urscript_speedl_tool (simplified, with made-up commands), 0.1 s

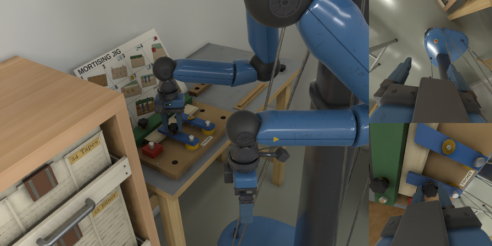R -116 716 981, 0 100 0, 99 0 -10, 36. L 74 671 587, 0 100 0, 6 0 100, 94. Base. Camera 1596, -6 58 81, 99 11 0

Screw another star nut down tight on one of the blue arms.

right: speedl(in_tool([-0.002, -0.004, 0.001, 0.00, 0.01, 2.21]), a=5)
right: rq_move(181)
left: speedl(in_tool([0.000, 0.000, 0.000, 0.00, 0.00, 0.00]), a=5)
left: rq_move(0)
set_base([0.000, 0.000, 0.00])
